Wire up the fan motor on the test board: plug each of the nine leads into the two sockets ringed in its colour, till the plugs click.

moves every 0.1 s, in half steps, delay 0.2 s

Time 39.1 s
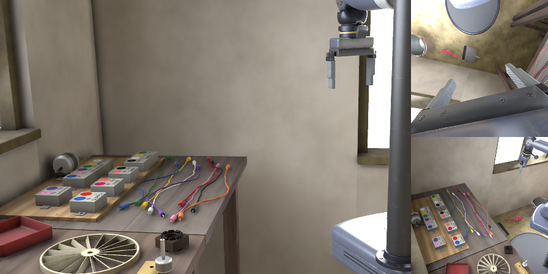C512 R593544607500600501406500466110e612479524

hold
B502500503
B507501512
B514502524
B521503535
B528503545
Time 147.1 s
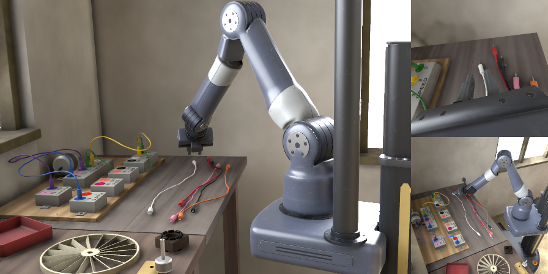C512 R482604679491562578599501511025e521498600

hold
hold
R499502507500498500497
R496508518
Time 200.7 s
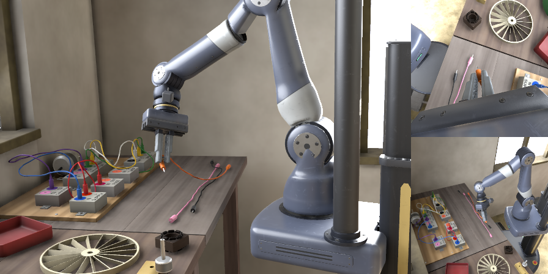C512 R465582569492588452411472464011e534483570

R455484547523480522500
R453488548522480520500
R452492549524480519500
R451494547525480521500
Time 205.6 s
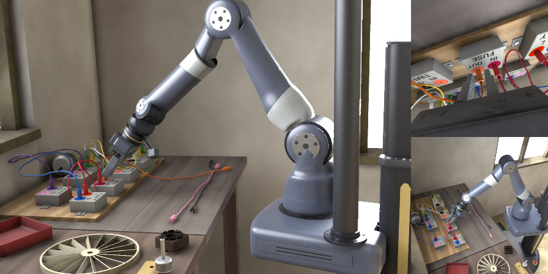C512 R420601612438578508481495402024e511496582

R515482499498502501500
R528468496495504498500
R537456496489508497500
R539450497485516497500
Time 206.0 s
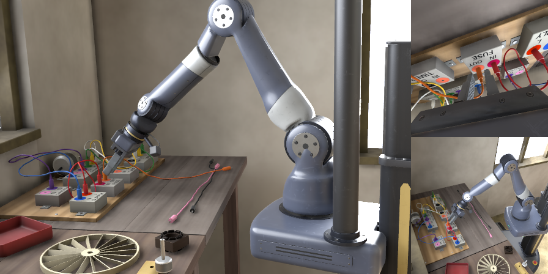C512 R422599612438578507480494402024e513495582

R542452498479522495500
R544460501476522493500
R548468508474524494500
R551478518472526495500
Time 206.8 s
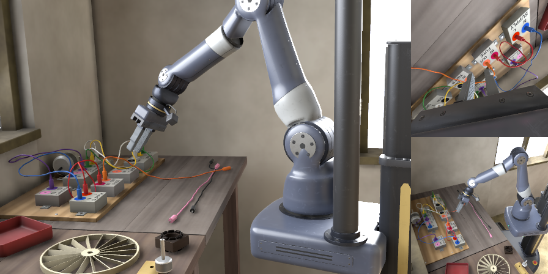C512 R442584616446584498450466420024e530486579

R549500532474524494500
R550502534474524494500
R549504532474524494500
R549504535474524494500
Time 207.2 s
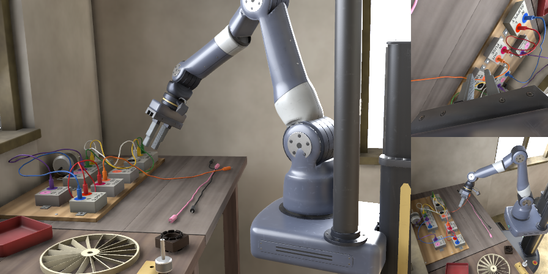C512 R453584623449586490435454439024e534486582

R549504535474526494500
R549504535473526492500
R549504535473524492500
R549506535474524494500
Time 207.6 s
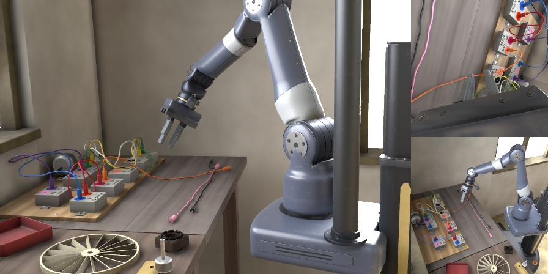C512 R463585631451585482423448463024e536486587

R547506536476524493500
R547506536474524494500
R547504536474524494500
R549506535474524494500
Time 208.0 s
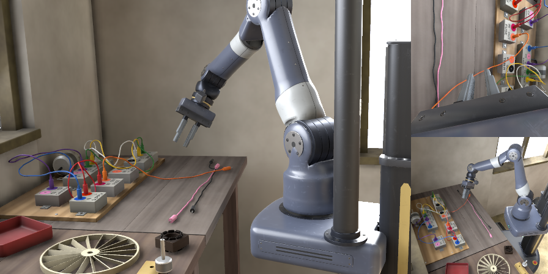C512 R474586639451583474416447489024e538489594

R547506536474524494500
R547508536474524494500
R547508536473524492500
R547508536475524491500
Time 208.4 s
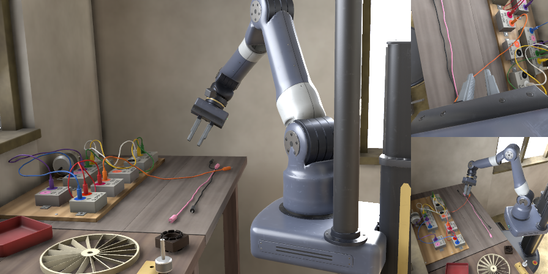C512 R484588647449579467414451515024e541492602

R547508536476526493500
R546510534474524494500
R544510535474524494500
R545512537474524494500
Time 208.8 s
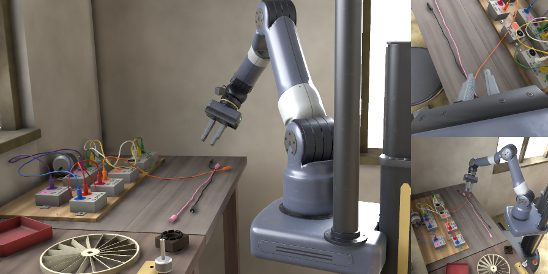C512 R494590655447575461417462540024e544496611

R546514534474524494500
R546518534474524494500
R543520533474524494500
R540526533474526494500
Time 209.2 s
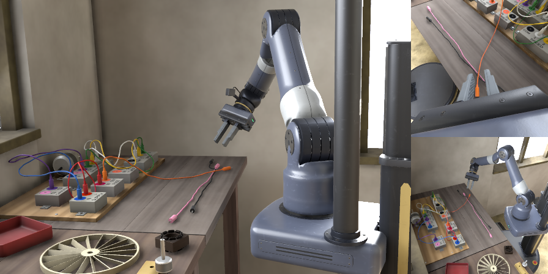C512 R505593664442568456426478564024e550504622

R537532530476524493500
R531536524478520494500
R524536519484516495500
R516528512490510499500
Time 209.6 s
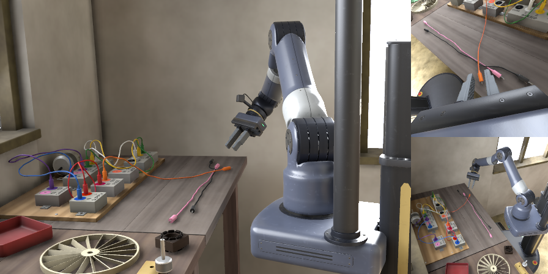C512 R513599671438563454437494577024e554511629

R508516507
R503508501
hold
hold
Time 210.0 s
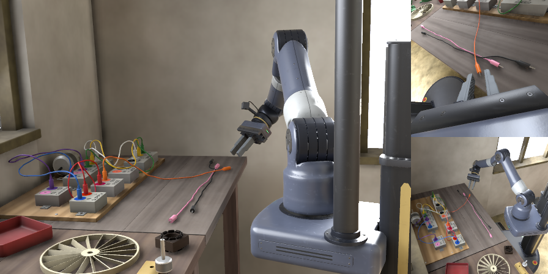C512 R516605673436561454442500581024e557517634

hold
hold
hold
R498498496
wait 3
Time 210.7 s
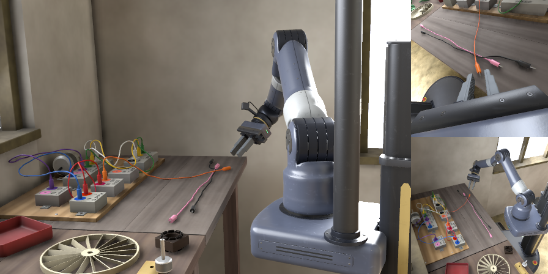C512 R516605673436561454441499581024e556517634

R499500498499506498500
R498498496498514496500
R495496496496522497500
R494496494496530497500
R493496495495536496500
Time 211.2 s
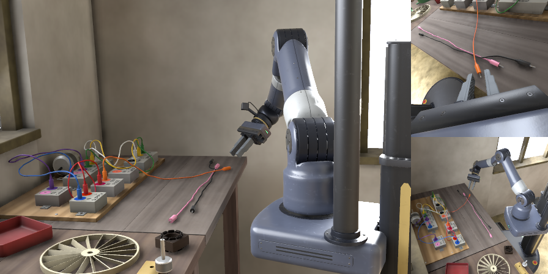C512 R515605673434562457446501584024e557515633

R493494495497536495500
R493496495497538495500
R494496494495538496500
R494496494495538496500
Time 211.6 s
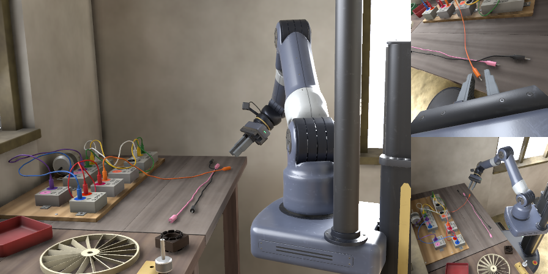C512 R514604672427562473468505595024e558509627

R493496495495536496500
R493496495495538496500
R493496495495538496500
R494496494495538496500
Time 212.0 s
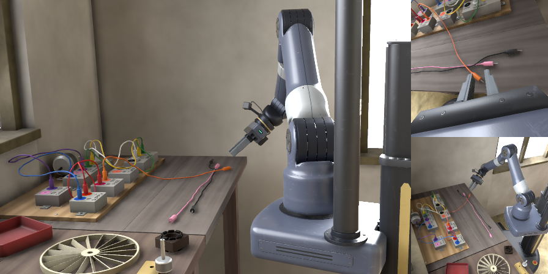C512 R512604671424564492497509600024e558502620

R494496494495538496500
R494496494495536496500
R494496497495536496500
R495496496497538495500
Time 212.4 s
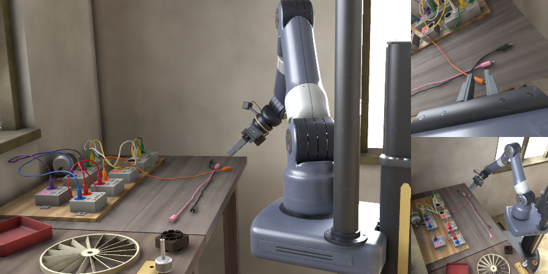C512 R511603670426567512527512596024e557496613

R494496494497538495500
R494498494495538496500
R495498496495538496500
R495498496494538494500
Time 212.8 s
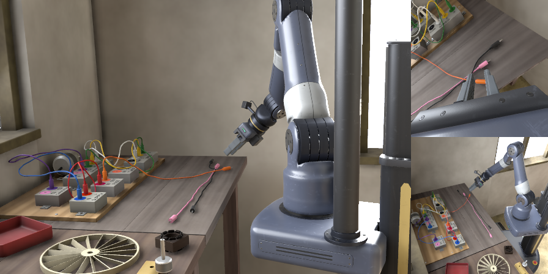C512 R510602669435570530553514584024e554491605

R494496494495536496500
R494496494495538496500
R496498493495538496500
R497498495495538496500
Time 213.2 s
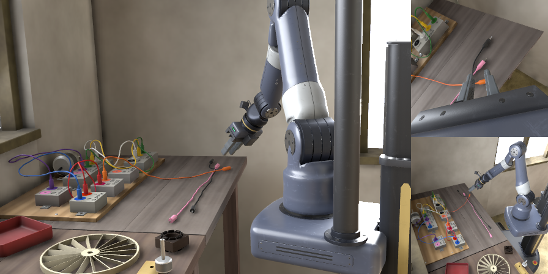C512 R509602668448573544575515565024e550488598

R497500495495538496500
R495498496497538495500
R495498496497536495500
R494500494495538496500
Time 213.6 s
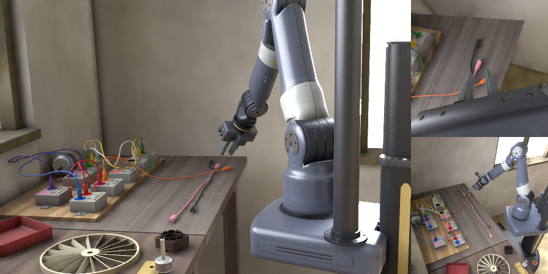C512 R508602667467577555592514536024e545486591

R496500493495538496500
R496502493495536496500
R496502493495538496500
R497502495495538496500
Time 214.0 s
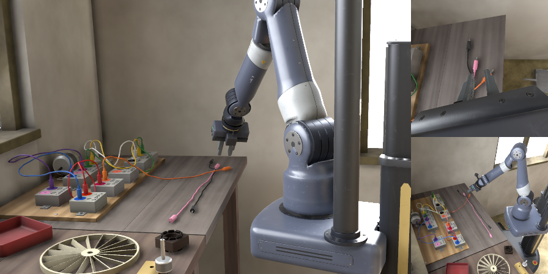C512 R507601665484579559599511511024e542486589

R496502493495538496500
R496502493495538496500
R496502493495536496500
R499504494495536496500
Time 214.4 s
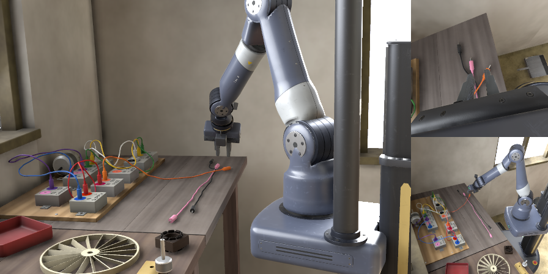C512 R506602664504582558598508482024e536487589

R499504494495538496500
R496504493495538496500
R496504493495536496500
R494506489495532496500
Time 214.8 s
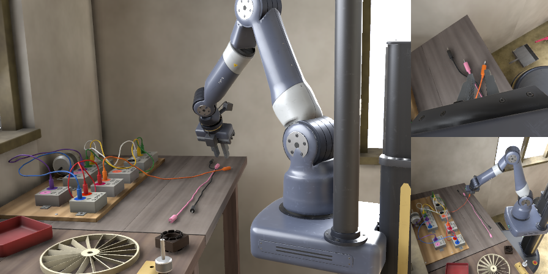C512 R505603662522583551589504454024e530490592

R492508489496524497500
R492508489497516499500
R493506490
R497502495500502500500
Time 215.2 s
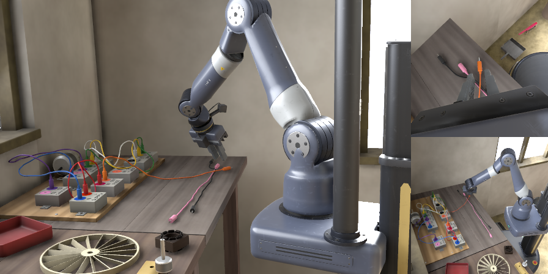C512 R504604660536584541576500435024e524494595

hold
hold
hold
hold
R503500501
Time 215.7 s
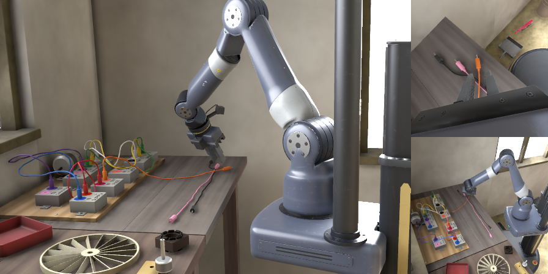C512 R503605659537584539573499432024e523495595

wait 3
R505502504504502495497
R510508510509504491500
R514514517515508485500
R520516523519510481500
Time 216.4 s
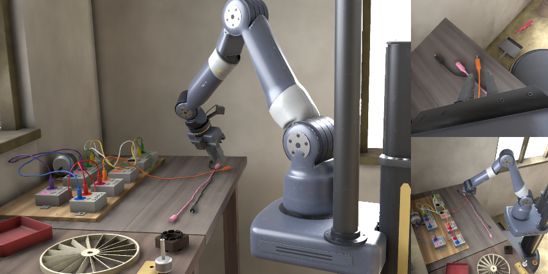C512 R503606659539583540573499431021e522495596

R522520524519510481500
R522522520516508484500
R516520512511504492500
R508520507504502495500
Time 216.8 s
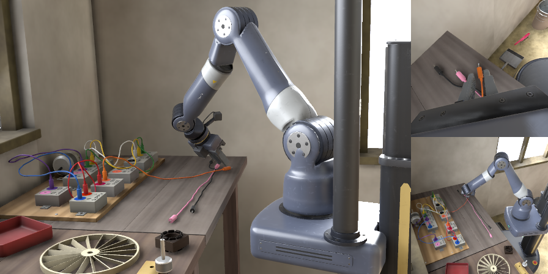C512 R507610664552572547568499427021e516501601

R506514503
R503508501
R502504499
hold
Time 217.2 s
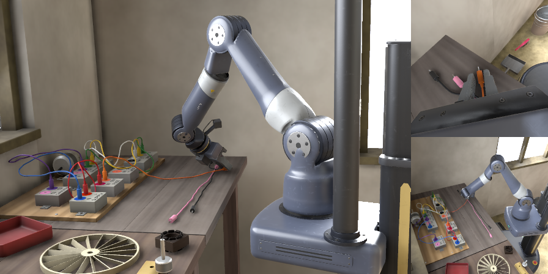C512 R509614666556567549566499425021e512506604

hold
R502498499500500500479
hold
hold
hold
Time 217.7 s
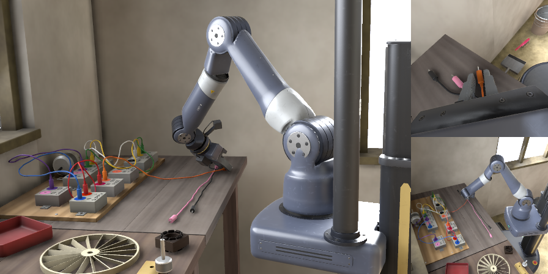C512 R509614666556567549566499425015e512506604

hold
hold
R500492500500498500500
R500480500500494500500
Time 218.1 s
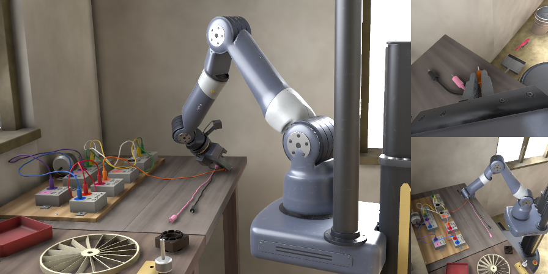C512 R509614666556567549566499425011e512506604

R496464497499488498500
R491448496497480495500
R483438493496474493500
R476432490495468491500
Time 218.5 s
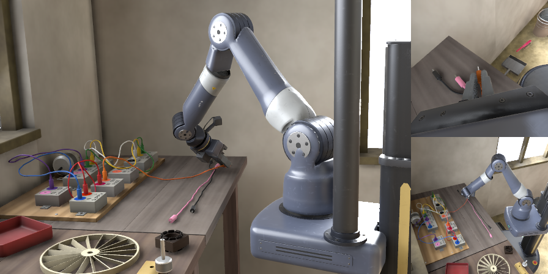C512 R509610666554567551570498428011e514503602

R471432488495464491500
R467434486495464491500
R467436486495466491500
R471442488495470491500
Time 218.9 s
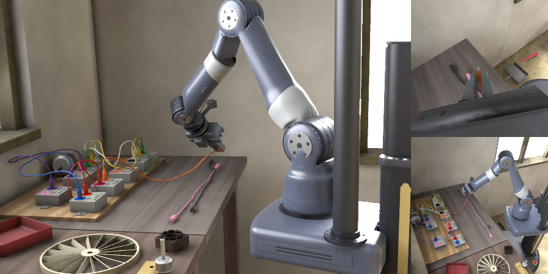C512 R503596664545566561584491447011e521494592

R477456492496478493500
R485472494498484496500
R494486497
hold
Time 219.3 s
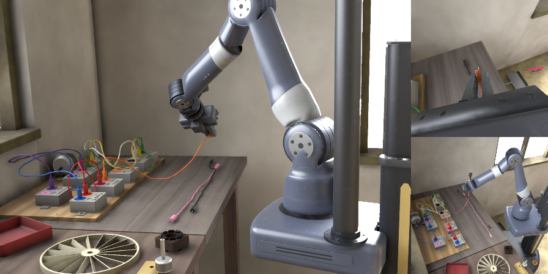C512 R497584661535565567593484467011e527489584

hold
hold
R489496497499484494500
R477494495498470488500
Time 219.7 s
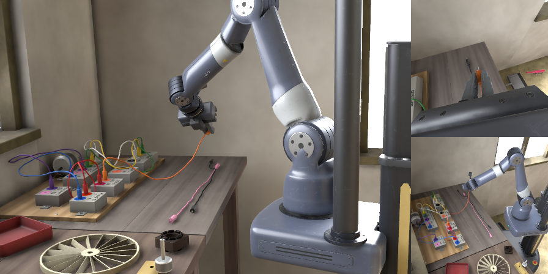C512 R496582661533565568594484470011e528488583

R473492492499464485500
R472492490499464485500
R474492489500464487500
R475492491500466487500
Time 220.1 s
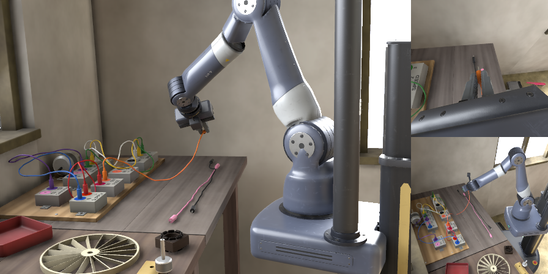C512 R491581660523563574596475492011e529487581

R473492492500466484500
R473492492500464484500
R475492491502464483500
R475492491502466483500
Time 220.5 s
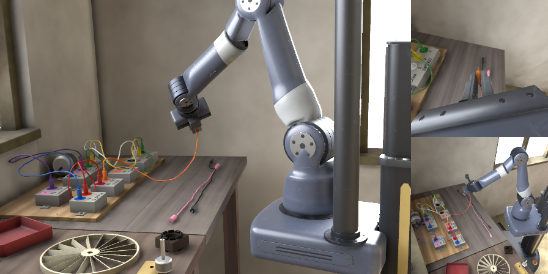C512 R484579657509561579590462520011e531486578

R474494489502466483500
R474494489502466483500
R474492489505466484500
R475492491505468484500
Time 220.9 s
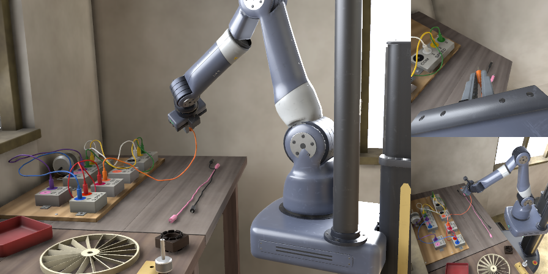C512 R479578655497560580578451539011e532485577

R475494491506466481500
R475494491506466481500
R475494491507468483500
R474494489507468483500
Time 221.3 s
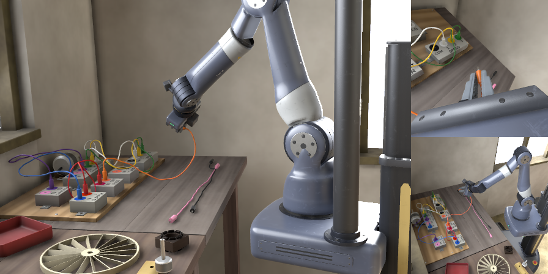C512 R473577653485557580559440554011e534484575

R474494489508466482500
R475494488508466482500
R475496488508468482500
R474496489508468482500
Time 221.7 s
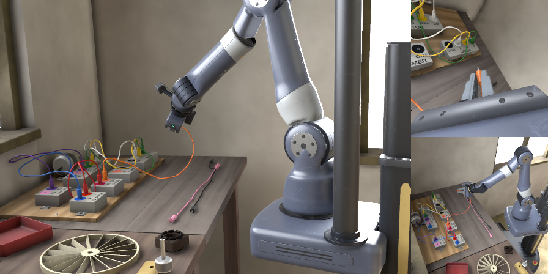C512 R466575651471556578532429563011e535484574

R474496489510468481500
R475496491510468481500
R475496488510468481500
R475496488511468483500
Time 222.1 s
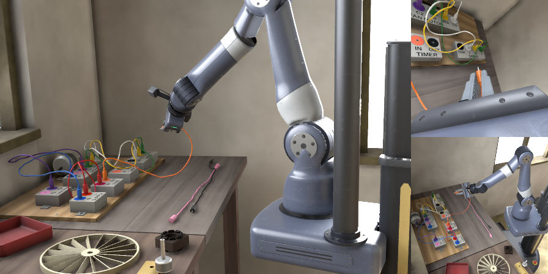C512 R460575648461555574505421561011e536484574

R475496488511468483500
R476498490513470482500
R476498490513470482500
R476498490514470483500
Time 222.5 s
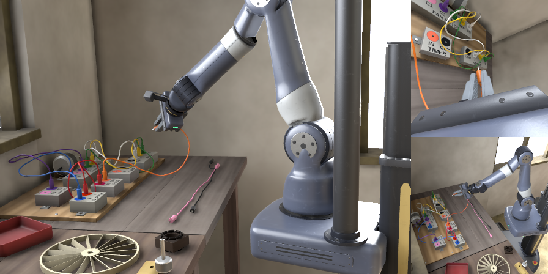C512 R455574646452555569482417554011e536483574

R476496490514468483500
R475498488514468483500
R475498488514470483500
R475498488516470482500
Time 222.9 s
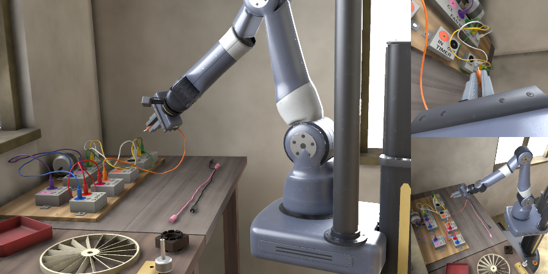C512 R450574644444555563460416538011e535484575

R476498490516468482500
R476498490516468484500
R476498490516470484500
R476498490516470484500
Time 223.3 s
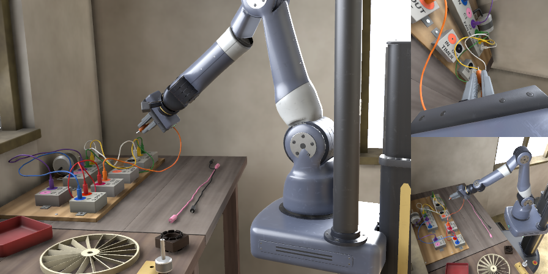C512 R444574641438556555443420516011e534484576

R476500490516470484500
R478500489515470485500
R477502487509468488500
R476502490505466488500
